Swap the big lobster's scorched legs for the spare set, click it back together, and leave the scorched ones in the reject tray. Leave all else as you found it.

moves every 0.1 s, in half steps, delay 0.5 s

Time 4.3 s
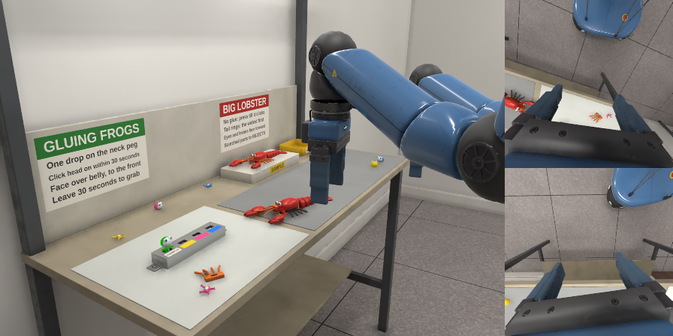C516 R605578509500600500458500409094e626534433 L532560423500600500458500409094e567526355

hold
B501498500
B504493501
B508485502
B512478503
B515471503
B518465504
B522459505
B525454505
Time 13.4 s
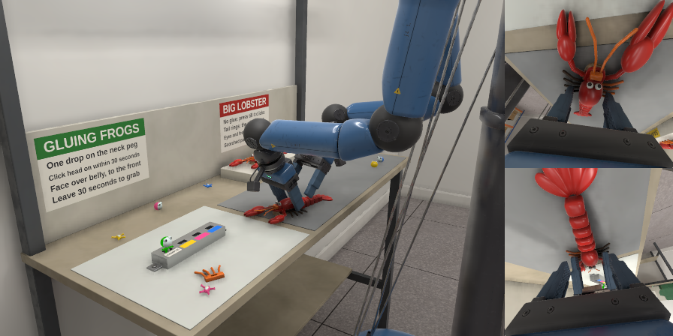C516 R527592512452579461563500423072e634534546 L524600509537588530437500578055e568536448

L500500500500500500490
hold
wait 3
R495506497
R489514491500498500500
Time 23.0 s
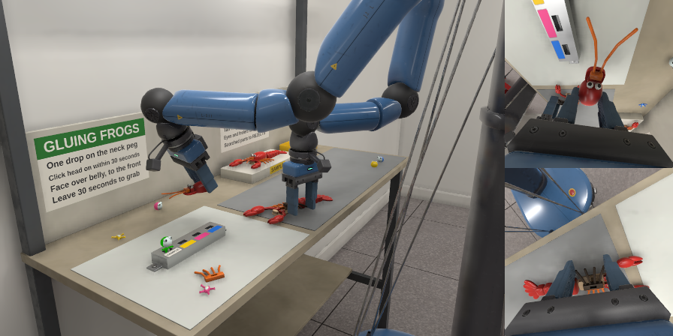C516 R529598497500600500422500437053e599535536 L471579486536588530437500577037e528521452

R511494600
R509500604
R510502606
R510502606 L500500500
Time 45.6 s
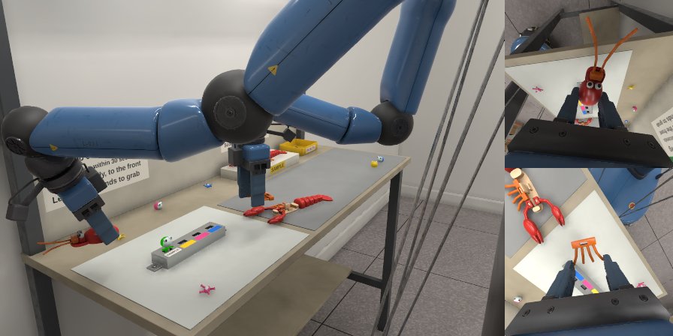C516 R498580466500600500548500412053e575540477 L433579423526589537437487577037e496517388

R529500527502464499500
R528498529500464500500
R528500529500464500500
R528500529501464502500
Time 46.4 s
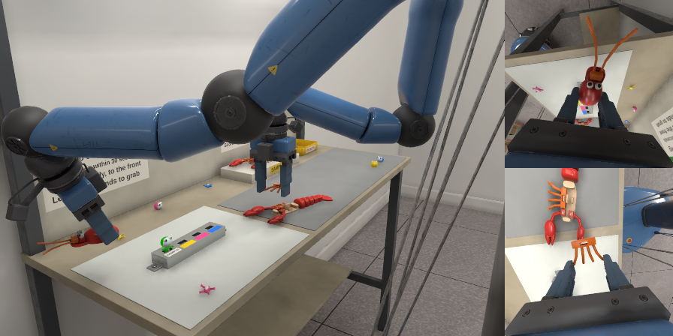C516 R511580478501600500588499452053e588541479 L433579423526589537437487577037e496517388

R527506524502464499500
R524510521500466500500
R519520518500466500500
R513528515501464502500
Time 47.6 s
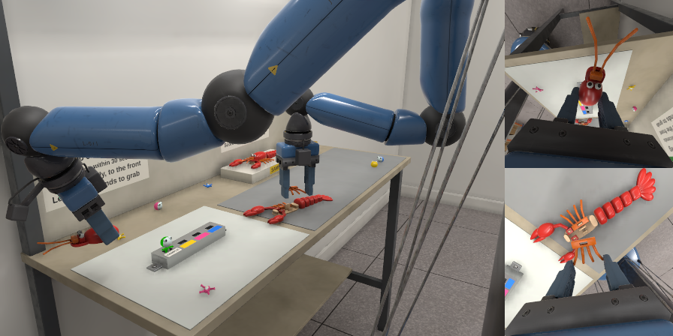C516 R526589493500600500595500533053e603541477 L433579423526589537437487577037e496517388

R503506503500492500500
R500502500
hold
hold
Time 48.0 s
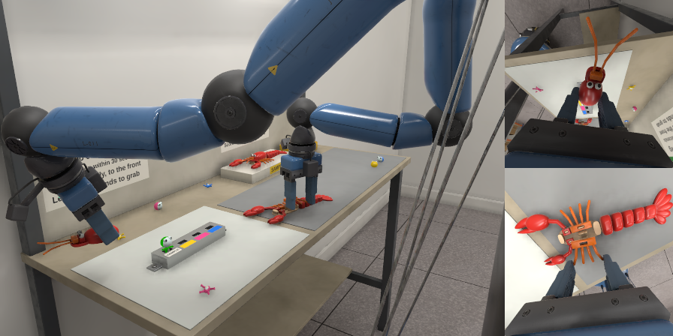C516 R529596496500600500583500556053e606540476 L433579423526589537437487577037e496517388

hold
hold
hold
R501498502
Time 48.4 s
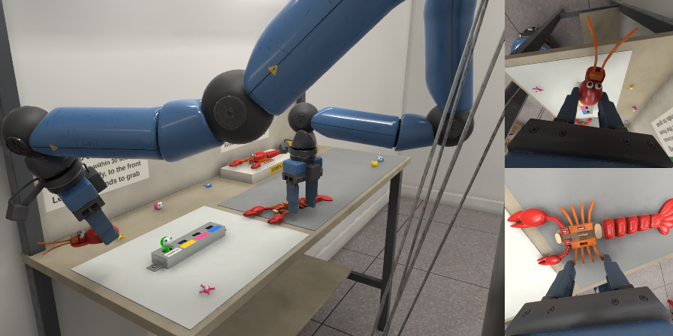C516 R529598497500600500578500563053e606540475 L433579423526589537437487577037e496517388

hold
hold
hold
hold
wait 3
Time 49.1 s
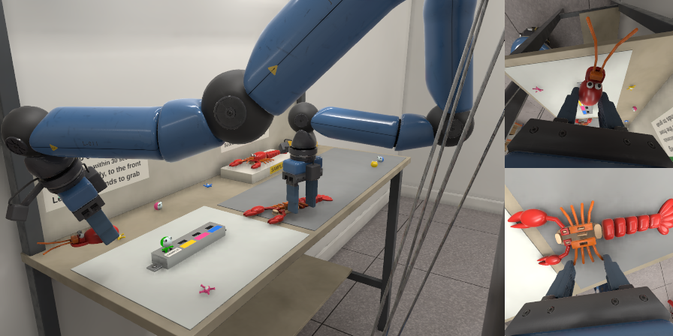C516 R529598497500600500578500563053e606540475 L433579423526589537437487577037e496517388

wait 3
R499502498499502498500
R497506500497502497500
R497510500497502497500
R498512501496502498500
R498510501
R500510500500500500500
R502508499
R502504499
R500502500
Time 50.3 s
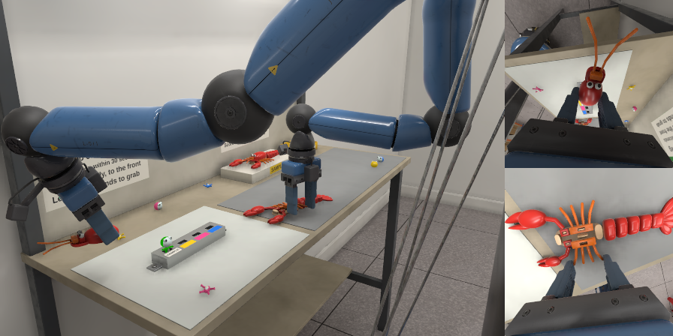C516 R529600497502600499579500562053e605541476 L433579423526589537437487577037e496517388

hold
hold
R500500500500500500508
hold
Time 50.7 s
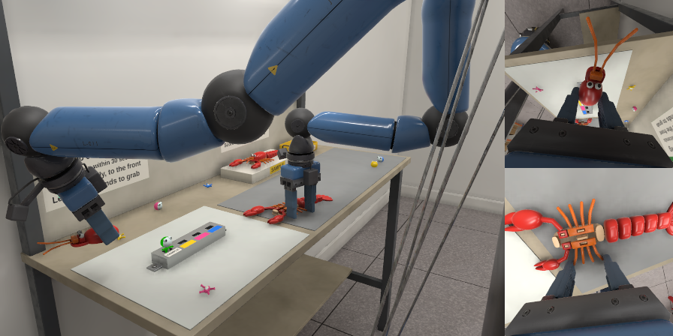C516 R529602497502600497579500562053e604541476 L433579423526589537437487577037e496517388

hold
hold
hold
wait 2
L504500502
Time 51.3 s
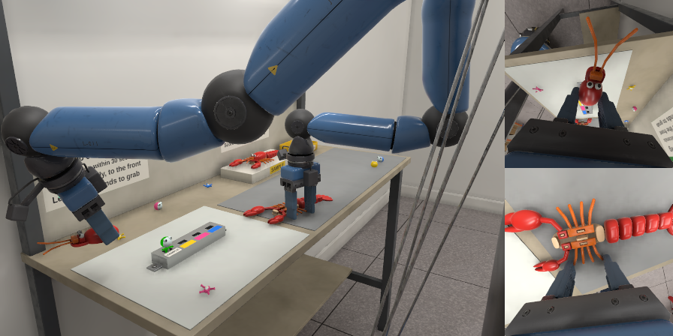C516 R529602497502600497579500562053e604541476 L433579423526589537437487577037e496517388

L509500508
L524500521
R501498502 L540500540499500498500
R501492502 L557502553497500497500
R503486500 L567500564
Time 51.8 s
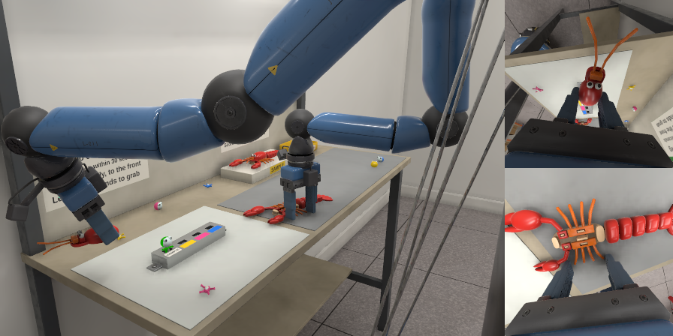C516 R529602497502600498579500562061e604541476 L433579423526589537437487577037e496517388

R507472499 L571500566500500497500
R514458498 L571502566499500496500
R528444499 L571502566499500496500
R546438497 L571502566
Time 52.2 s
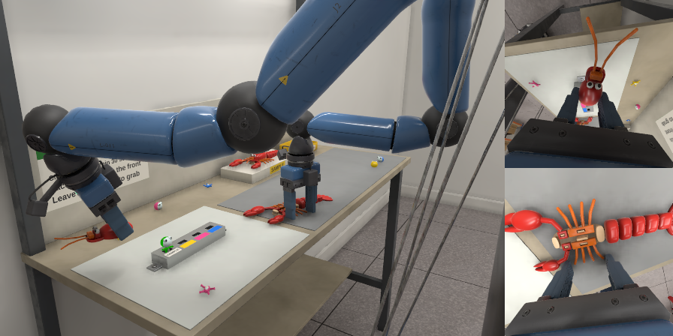C516 R529602497502600498579500562061e604541476 L439579429526589536437488577037e500520389

R560442496 L569500567500502497500
R573452495 L569500567499502496500
R581466496 L571500566
R584478496 L569502564499500498500
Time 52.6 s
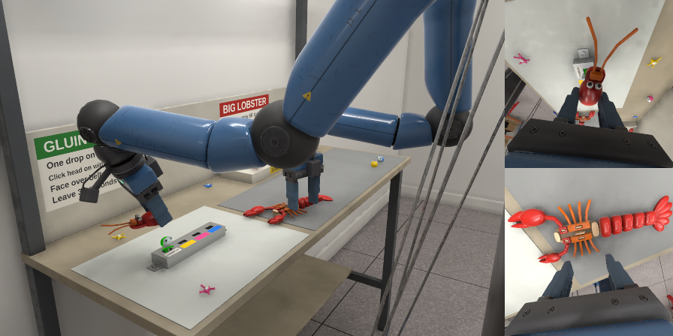C516 R531595497502600498579500562061e606540475 L455580444528589535437490577037e511527394

R565486496 L568502566497500497500
R543492497 L568500566
R520496499 L567502564500500497500
R506498500 L567504564500500497500
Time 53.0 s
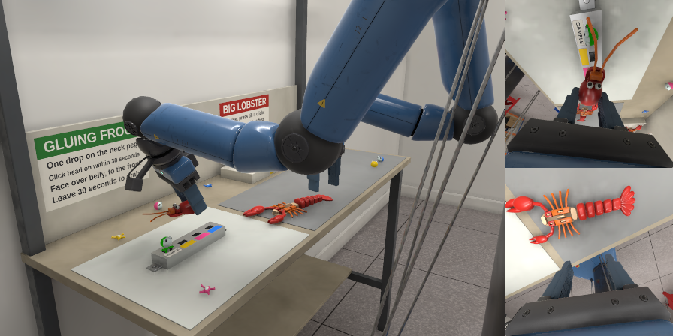C516 R545583496502600498579500562061e616538471 L470580458531589534437492578037e520531398

L567504564499500496500
L565506563
L564514561499502498500
L564524561499502498500
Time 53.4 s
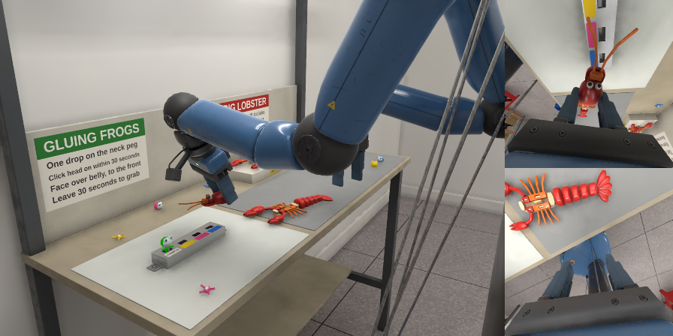C516 R558580495502600497579500562061e627533462 L486581473532589532437494578037e527533402

L564530561500500497500
L563534559500500497500
L561536558499500496500
L556532555
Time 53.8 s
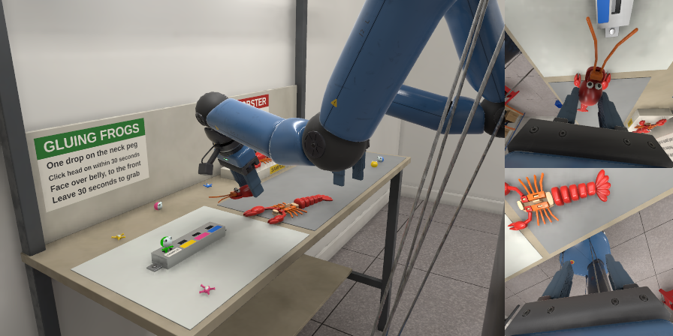C516 R558580495502600498579500562061e628533462 L500582487534589531437496578037e531533407

L542524543
L528514526500500500500
L512506511
hold
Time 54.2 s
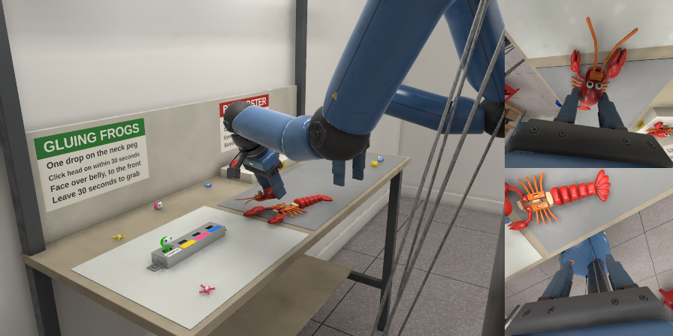C516 R558580495502600498579500562061e628533462 L515590500536588530438499578037e534531414

hold
hold
hold
hold
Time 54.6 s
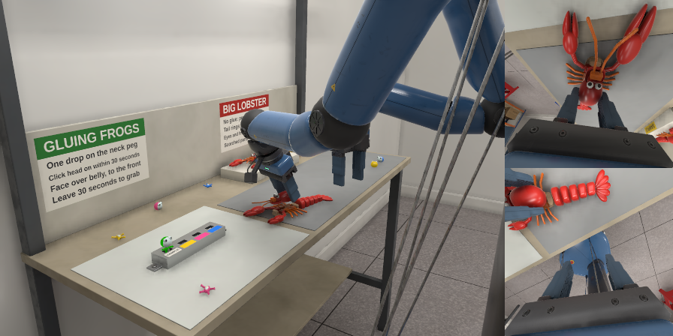C516 R558580495502600498579500562061e628533462 L523594509537588529438500578037e536528421

hold
L503504500
L504508499
L503512500
L503514500
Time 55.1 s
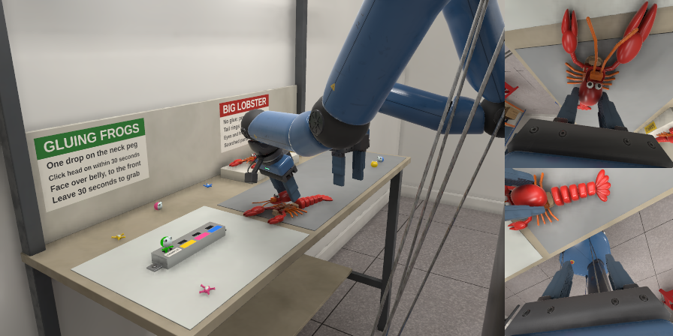C516 R558580495502600498579500562061e628533462 L523594509537588529438500578037e536527421

L501512502
L500510500
L500508500
L500508500
hold
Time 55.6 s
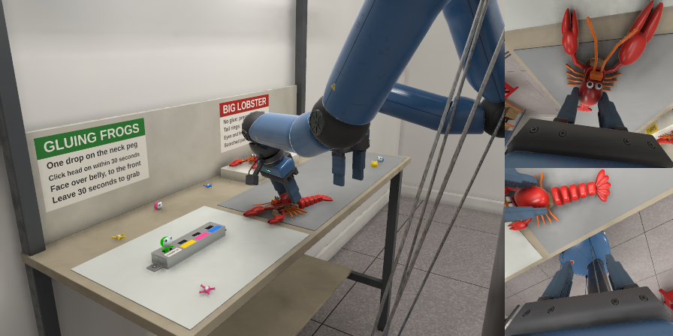C516 R558580495502600498579500562061e628533462 L524596509537588529438500578037e536527421

hold
hold
L502502499
L502504499
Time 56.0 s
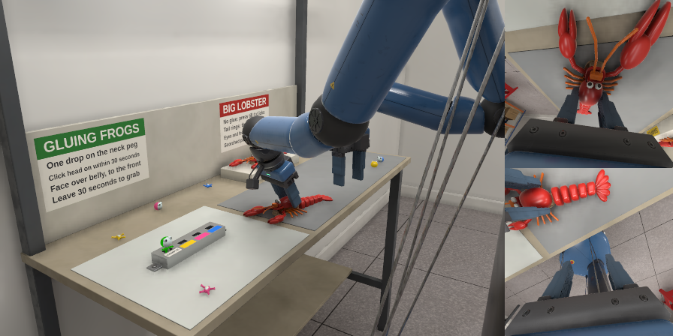C516 R558580495502600498579500562061e628533462 L524599509537588529438500578037e536527422

L500506500
L500510500
L500512500
hold
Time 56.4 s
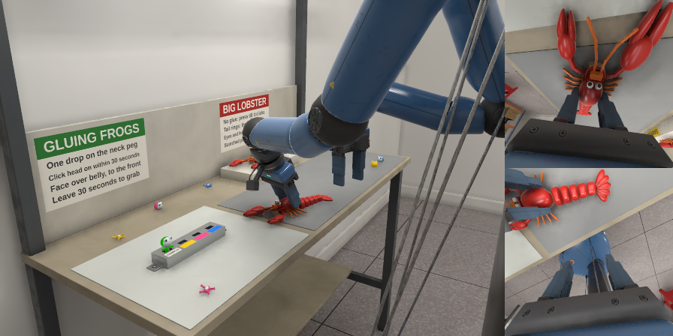C516 R558580495502600498579500562061e628533462 L524599509537588529438500578037e536527422

L500504500
L500498500
L500494500
L502490499
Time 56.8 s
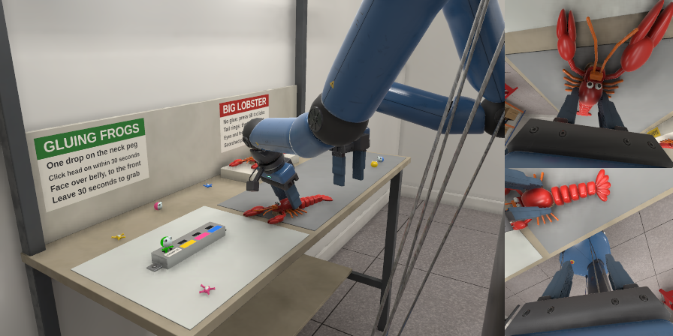C516 R558580495502600498579500562061e628533462 L524600509537588530438500578037e535526423

hold
R502500499
L500498500
hold
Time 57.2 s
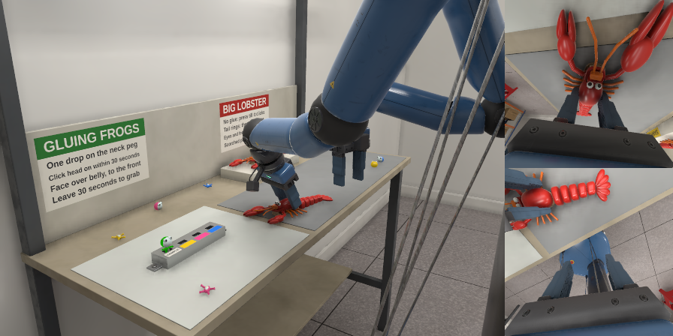C516 R558580495502600498579500562061e628533462 L524600509537588529438500578037e536527422

hold
hold
hold
L500500500
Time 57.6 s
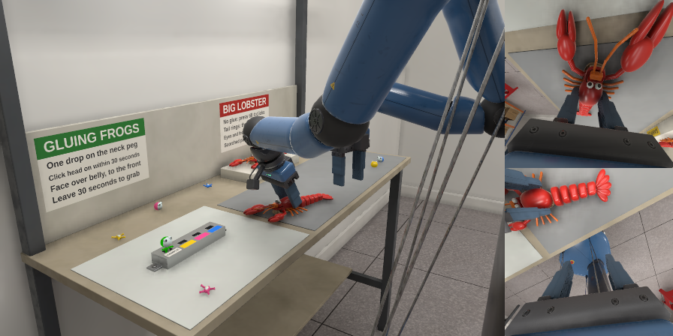C516 R558580495502600498579500562061e628533462 L524599509537588529438500578037e536527422

L500504500500500500518
L500506500
L500504500
L500502500
hold
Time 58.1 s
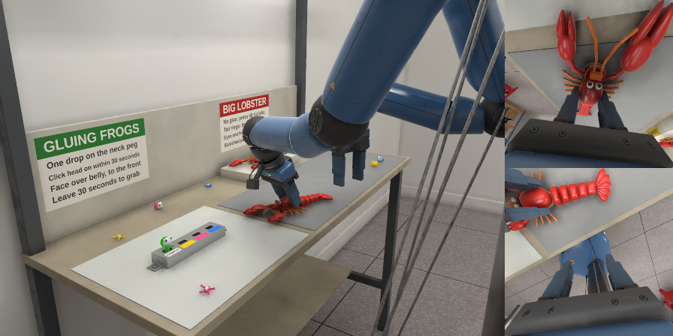C516 R558580495502600497579500562061e628533462 L524599509537588529438500578037e536527422

hold
hold
L499494498
L497484497
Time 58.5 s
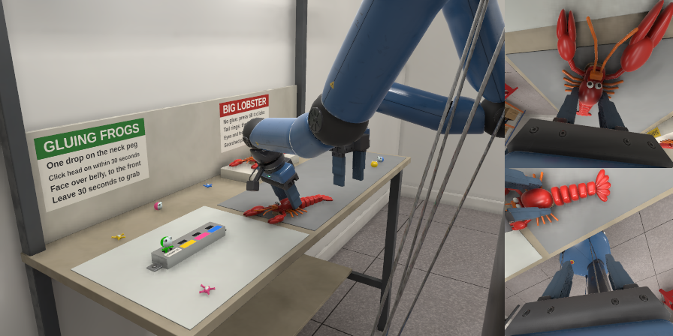C516 R558580495502600498579500562061e628533462 L524600509537588529438500578044e536527422

L495470494
L491456492
L481444485
L470436478
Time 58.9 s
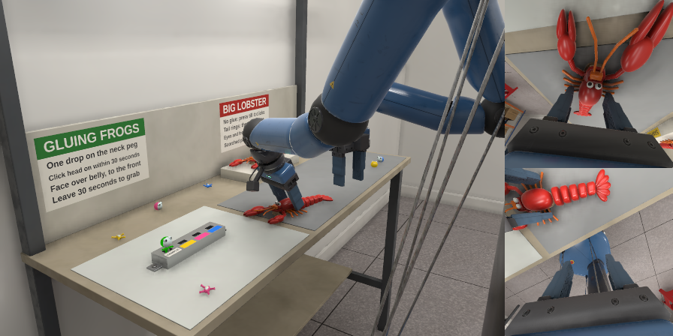C516 R558580495502600498579500562061e628533462 L524600509537588529438500578055e536526422

L465436472
L465438472
L473454478
L483470486
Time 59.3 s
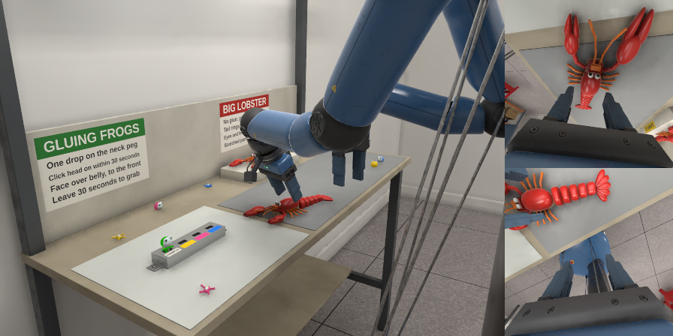C516 R558580495502600497579500562061e628533462 L522592507537588529438500578055e536528420

L492486494
hold
hold
hold
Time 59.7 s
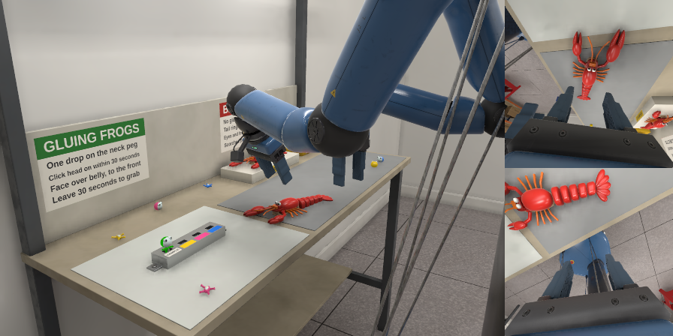C516 R558580495502600497579500562061e628533462 L514578502537588530438499578055e534530416

hold
hold
hold
hold
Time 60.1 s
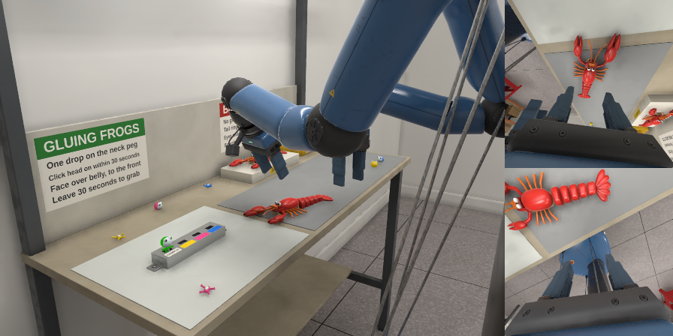C516 R558580495502600498579500562061e628533462 L513575500537588529438500578055e533530415

hold
hold
hold
hold
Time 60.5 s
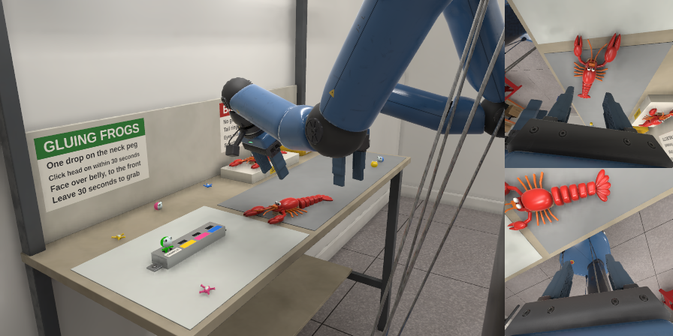C516 R558580495502600498579500562061e628533462 L513576500537588529438500578055e533529416

hold
hold
hold
hold
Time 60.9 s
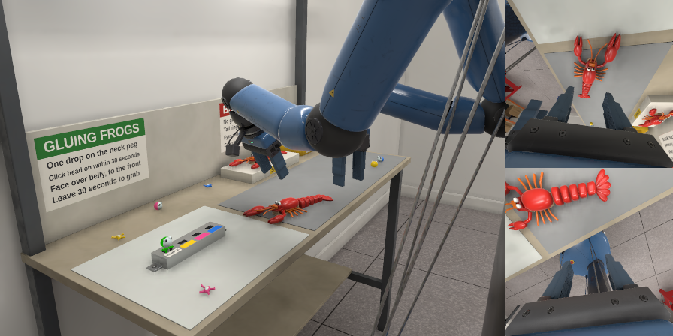C516 R558580495502600498579500562061e628533462 L513576500537588529438500578055e533529416

done
